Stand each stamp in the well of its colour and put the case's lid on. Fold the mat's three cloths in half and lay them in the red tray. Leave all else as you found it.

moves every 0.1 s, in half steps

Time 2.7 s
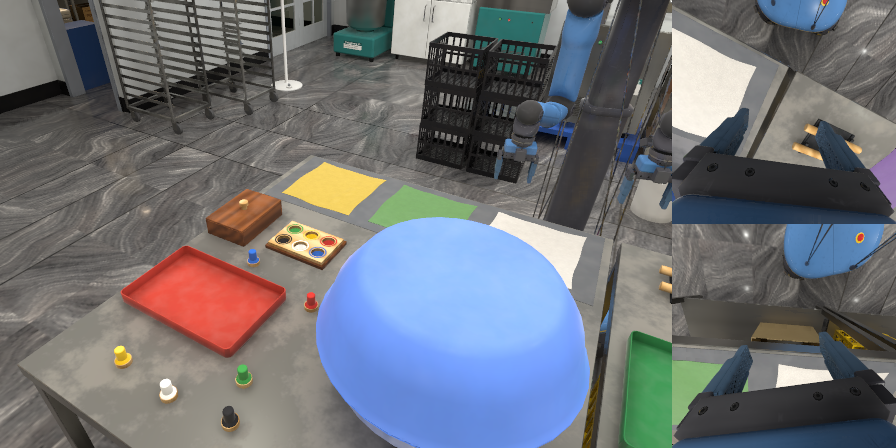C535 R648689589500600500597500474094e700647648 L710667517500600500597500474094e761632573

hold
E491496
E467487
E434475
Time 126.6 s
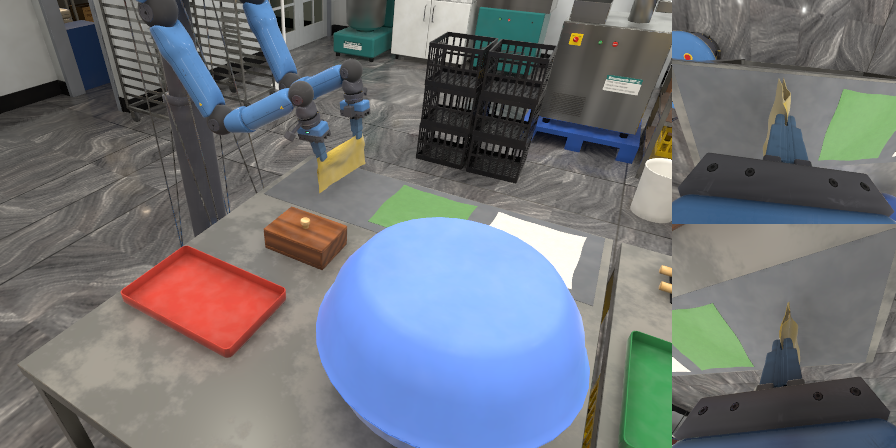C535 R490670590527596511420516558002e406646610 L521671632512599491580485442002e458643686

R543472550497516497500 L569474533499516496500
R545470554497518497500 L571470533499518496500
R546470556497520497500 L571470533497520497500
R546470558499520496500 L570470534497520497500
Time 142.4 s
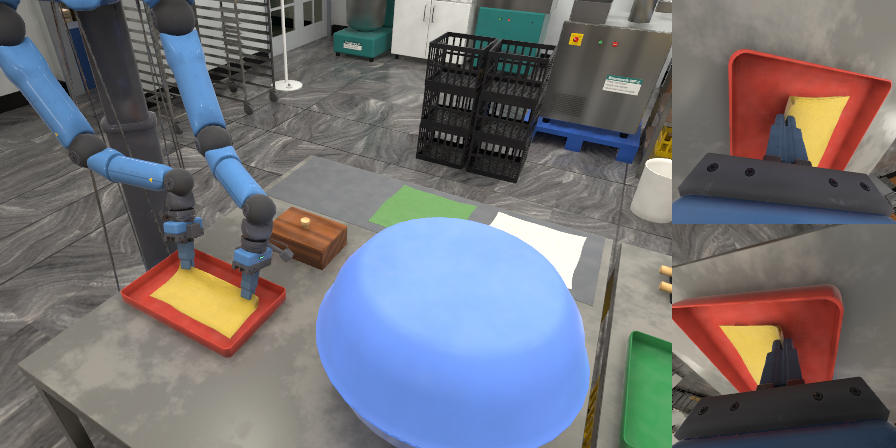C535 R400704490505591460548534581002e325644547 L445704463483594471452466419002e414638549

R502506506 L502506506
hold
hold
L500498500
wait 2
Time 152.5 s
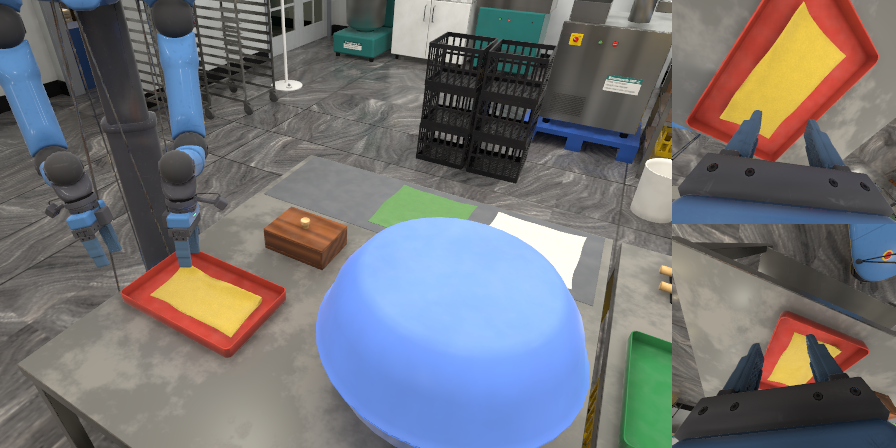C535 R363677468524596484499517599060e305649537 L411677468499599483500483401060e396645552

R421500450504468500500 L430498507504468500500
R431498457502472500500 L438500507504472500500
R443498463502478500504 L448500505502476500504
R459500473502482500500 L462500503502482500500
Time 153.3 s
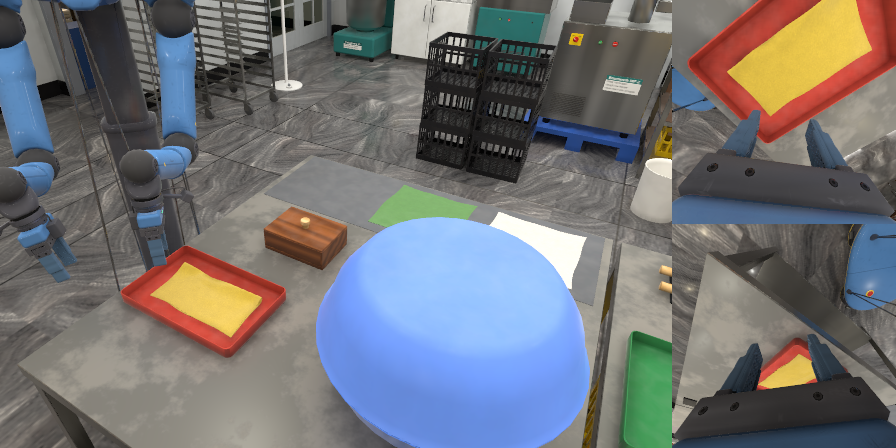C535 R344677455528596494472514595064e298647528 L394677470504599487527486405064e388646553

hold
hold
L500500500
B498501500
B494504499
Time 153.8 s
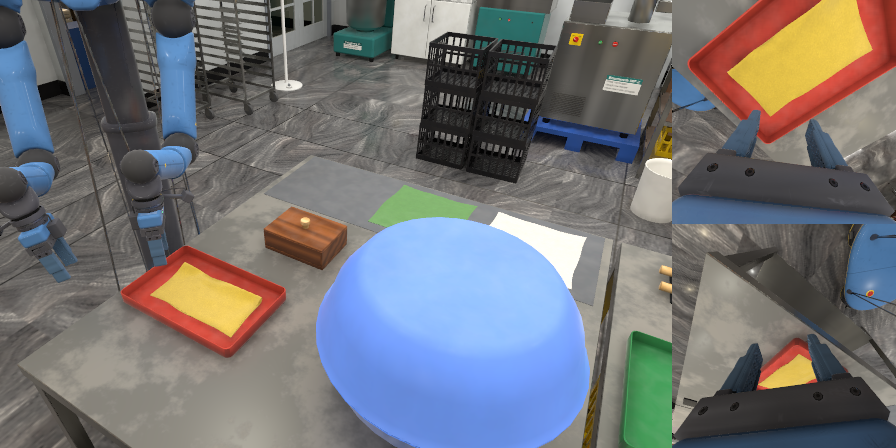C535 R344677456528596494472514595064e298647529 L394677470504599487527486405064e388646553

B490508497
B486511496
B481513496
B477516495
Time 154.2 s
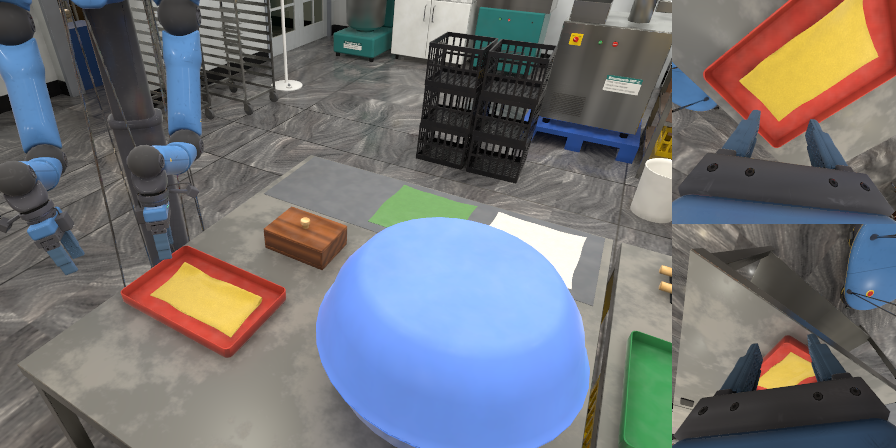C535 R345677464527596494474514595064e300647536 L395677477504599487526486404064e390646559

B474519493
B471521492
B468523492
B465525491
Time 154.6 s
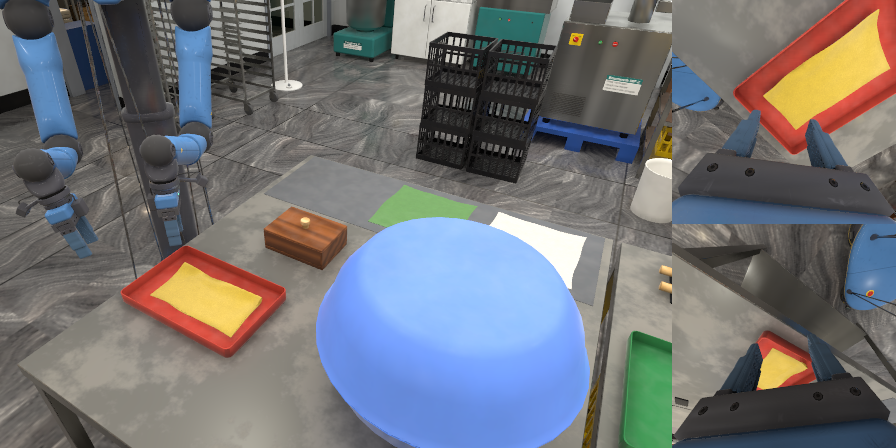C535 R347677479527596493476514596064e304647551 L398677491504599487524486404064e394646573

B462528490
B459530489
B456531489
B455532489
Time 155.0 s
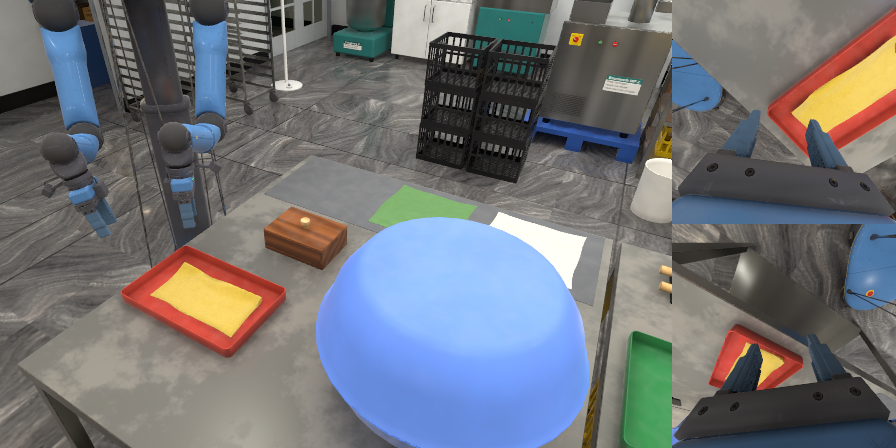C535 R351677500527596492479514597064e310647573 L402677511503599487520486403064e401646592

B453534488
B452535487
B451536487
B451536488
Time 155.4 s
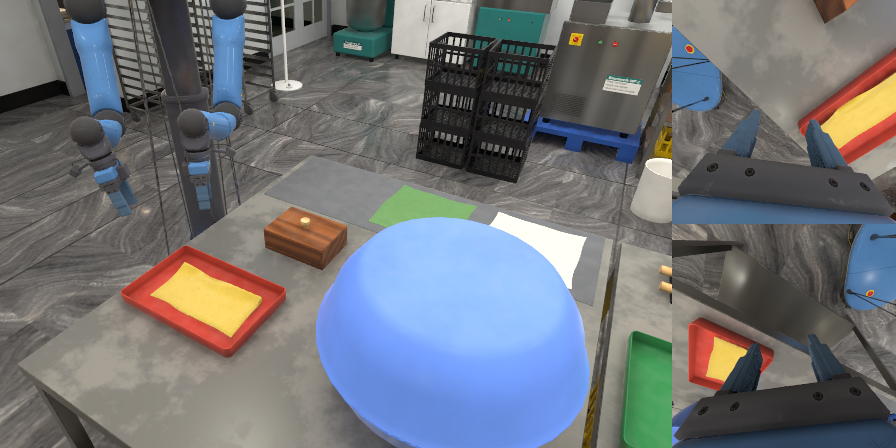C535 R355677521527596491483514597064e318647599 L407677531503599486517486402064e410646614

B450537487
B450537487
B451536487
B451535488
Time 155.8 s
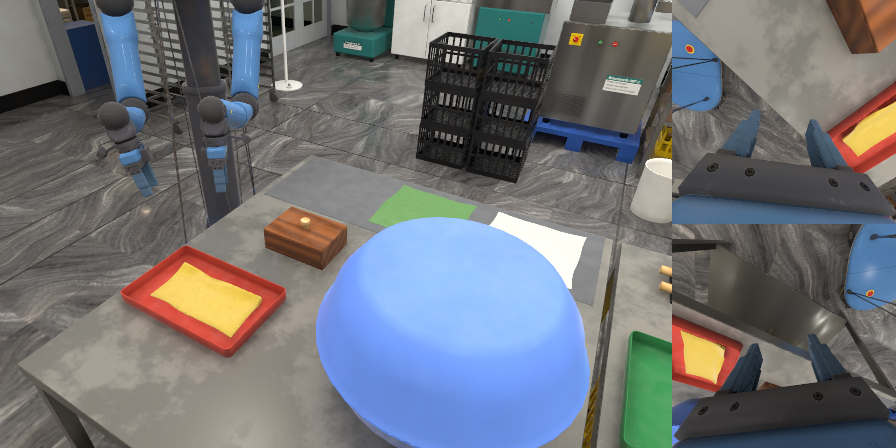C535 R363676550526596490487514598064e328647625 L415677556502599486513486402064e420646636

B452535488
B454534488
B456532488
R500500498 B457531489
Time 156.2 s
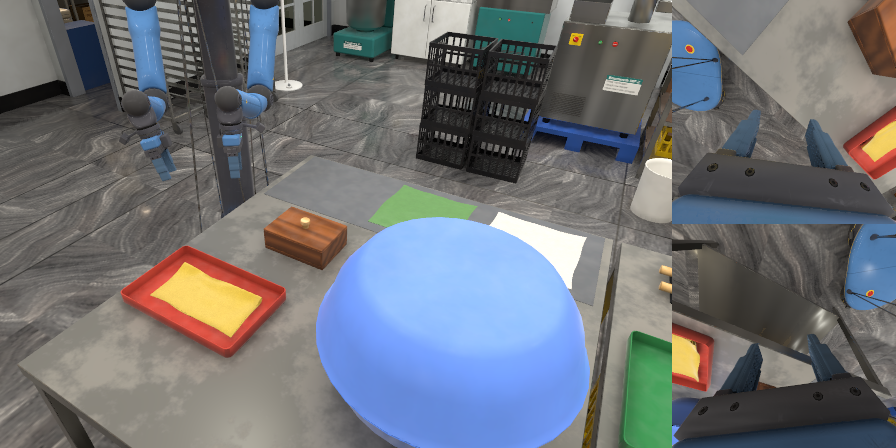C535 R370676572526596489491514599064e338647649 L422677577501599486509486401064e430646657

B459529490
B462527490
B465525491
B468523492
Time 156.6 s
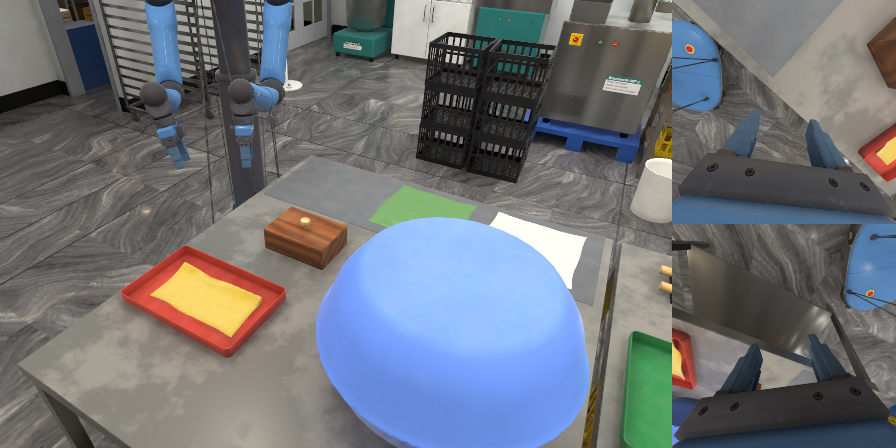C535 R376676590526596488493514599064e346647669 L428677594501599486506486401064e439646674

B472521493
B475518493
B479515494
B482512496
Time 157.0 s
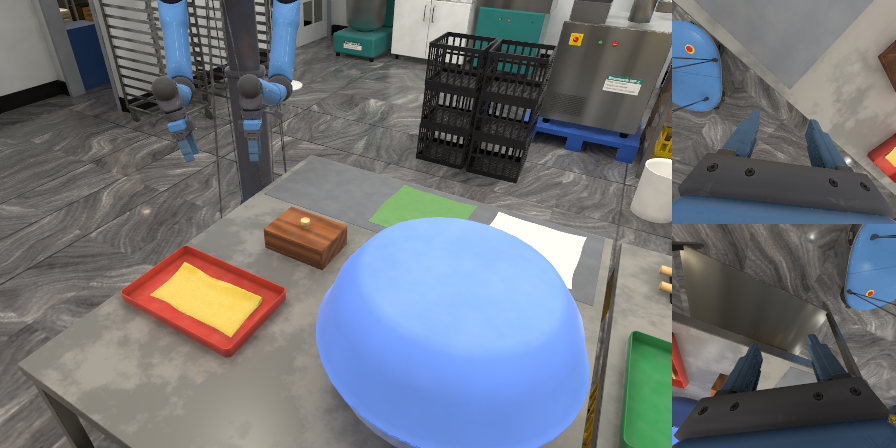C535 R380676601525596488495514599064e353647682 L432677603501599486504486401064e445646685

B487510497
B491507498
B495504498
B498502499
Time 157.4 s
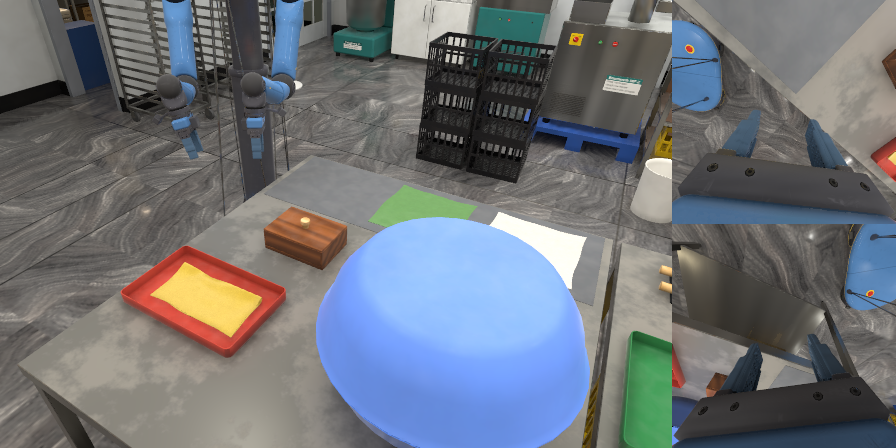C535 R382676605525596487496514599064e355647687 L434677608501599486503486401064e448646689

B498504498
B497510496
B495517492
B493524489
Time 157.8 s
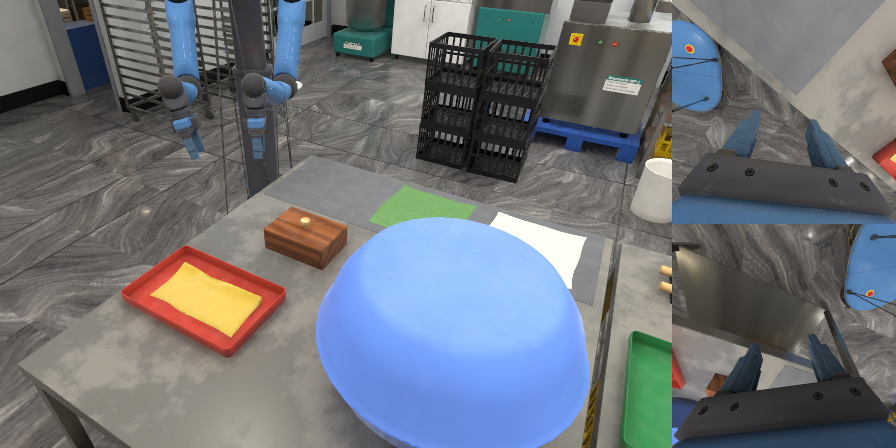C535 R383677607525596487498514599064e358647689 L435677608501599486502486401064e451646690

B490529487
B489534485
B489539483
B488543481
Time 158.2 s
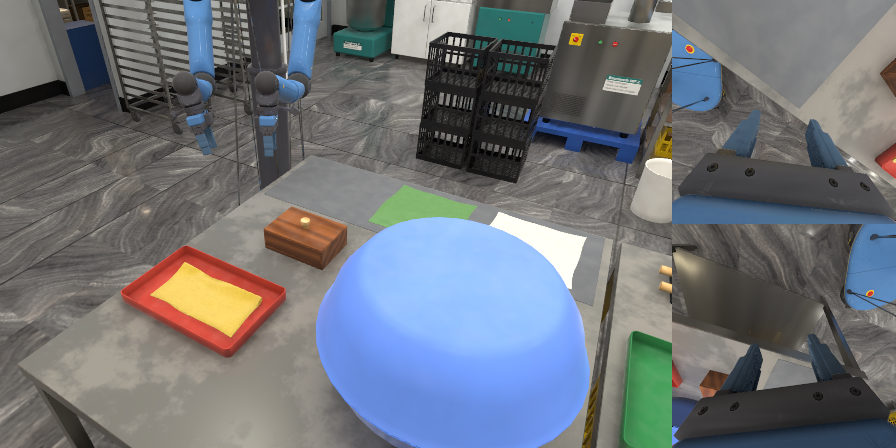C535 R392676613525596486502514599064e370647696 L444677612500599486498486401064e463646693

B487545479
L502500499 B486548478
B485551477
B484552477
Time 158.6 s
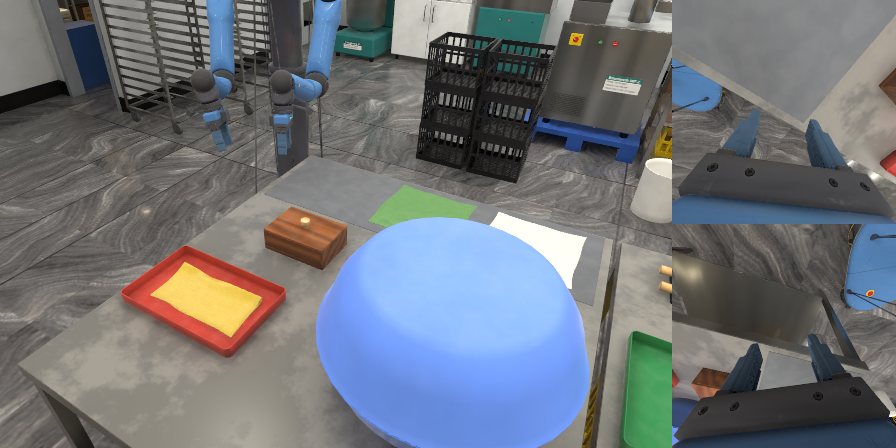C535 R404677621524596484509514599064e388647705 L455677616499599486491486401064e480646696

B484553476
B485553476
B485552476
B486550477
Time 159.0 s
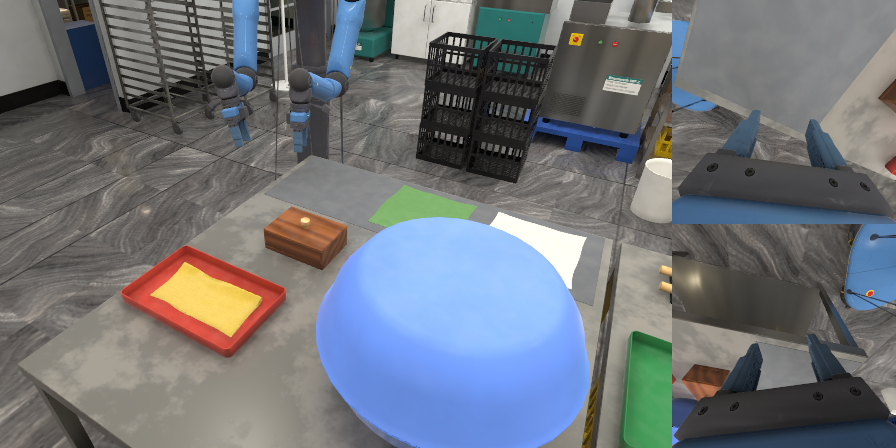C535 R419676629522596482517514598064e408647714 L471677620498599486483486402064e500646697

B486548478
B487546480
B487542481
B489538483
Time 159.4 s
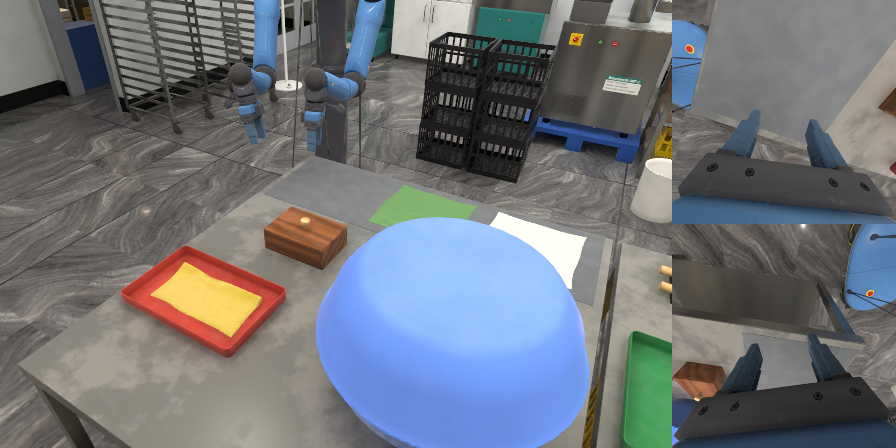C535 R432676635521596481523514596064e426647720 L482677623497599486477486404064e516646698

B490533485
B492528487
B493522490
B495516493
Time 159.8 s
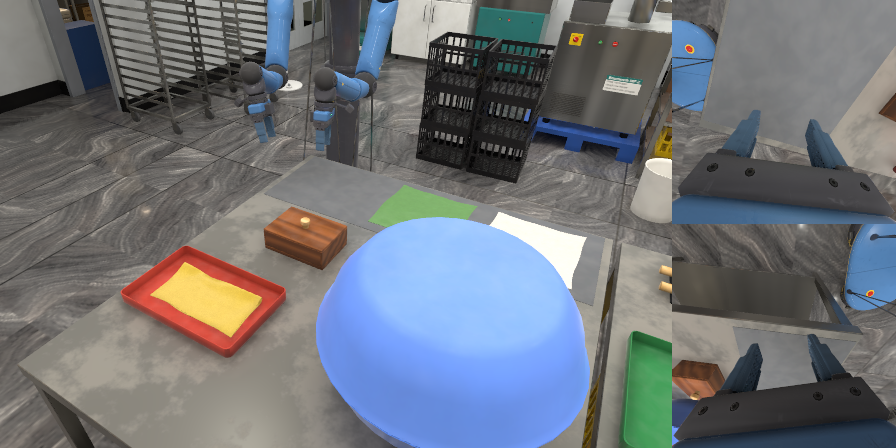C535 R439676638520596480526514595064e438647723 L489677624496599487473486405064e527646697

B497510495
hold
B500504499
B501509498
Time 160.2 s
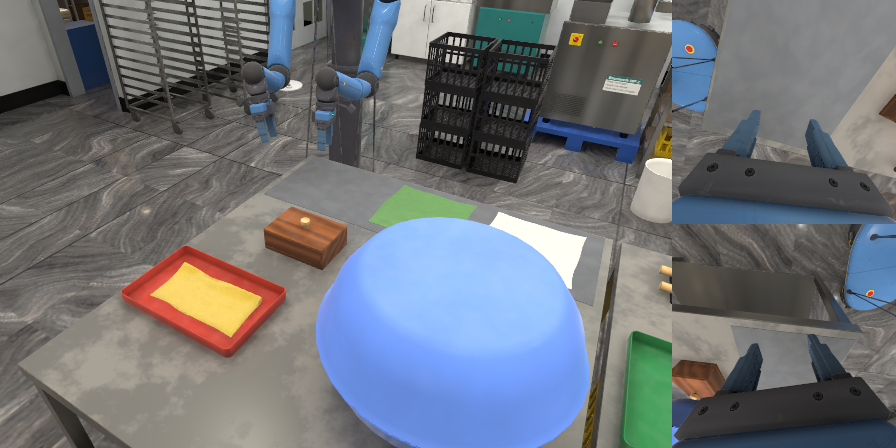C535 R440677638520596480527514595064e440647724 L490677624497599487472486405064e529646697

B502516496
B504523495
B505530494
B505536492
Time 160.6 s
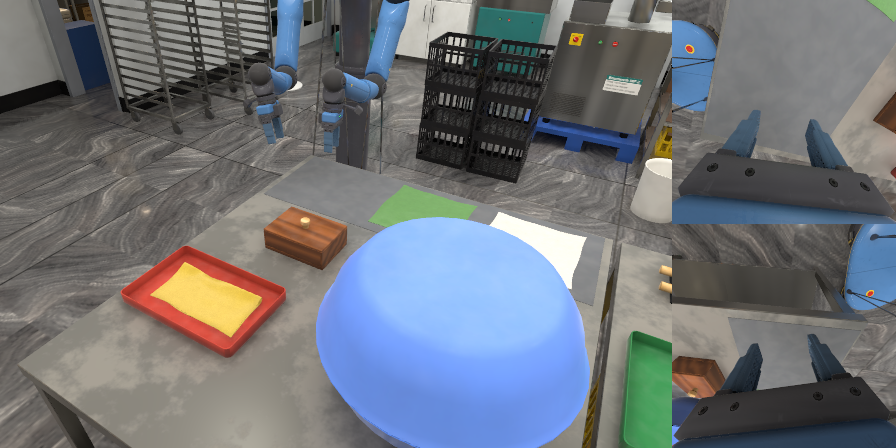C535 R448676634520596480529514595064e448647721 L498677619496599487471486405064e537646693

B506541490
B508547488
B509551487
B509555487
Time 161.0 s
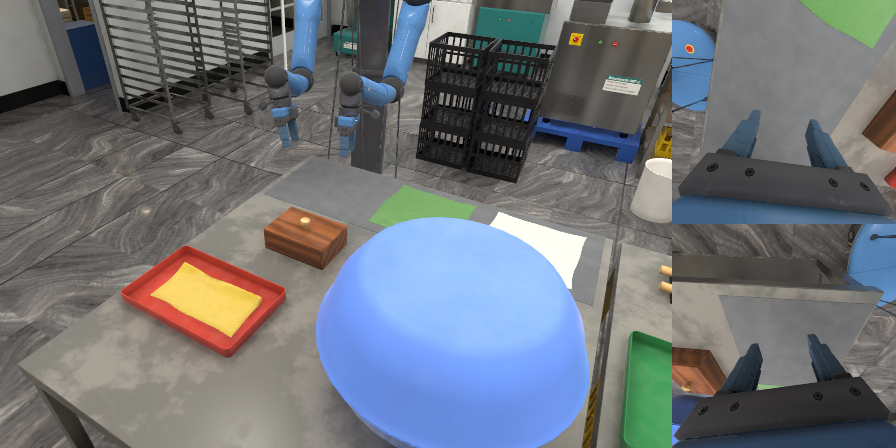C535 R462677627519596479532514594064e465647714 L512677610496599487467486407064e553646683

B510559486
B511563485
B511566484
B511568484
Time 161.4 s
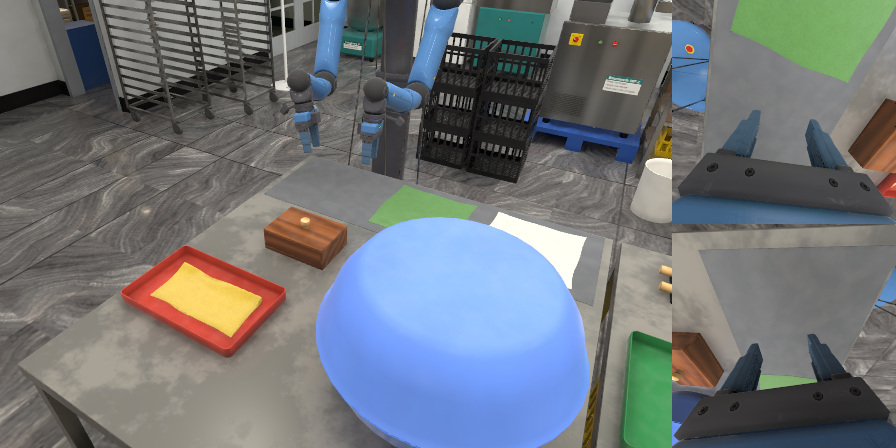C535 R480676618518596478536514592064e488647703 L528677599495599487463486408064e574646668

B511568483
B512569483
B512570483
B512569483
